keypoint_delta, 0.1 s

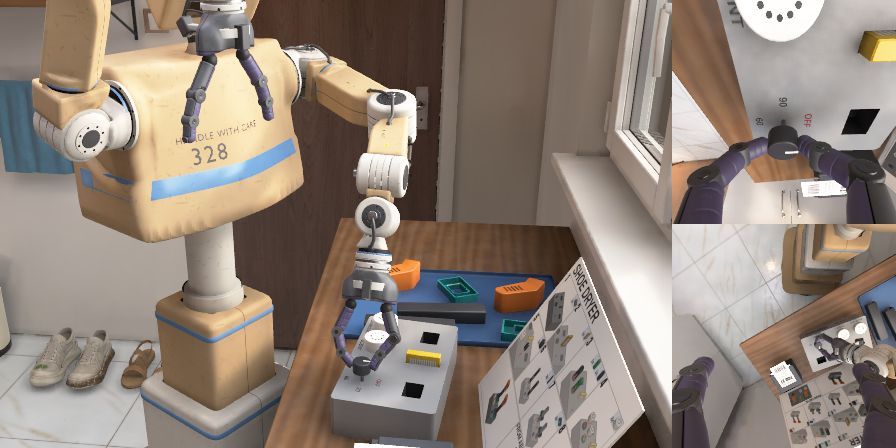R -149 263 1032, 0 100 0, 64 0 77, 126, tips 0 -74 146, 0 74 147. L 38 676 1071, -11 91 -41, 97 1 -25, 23, tips 0 19 145, 0 -20 146. Base. Camera 1626, 0 38 93, 100 1 0

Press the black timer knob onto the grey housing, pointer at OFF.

R500500500501500501501500501 L502505502484499504512498494t500474487i500539479 B500500500
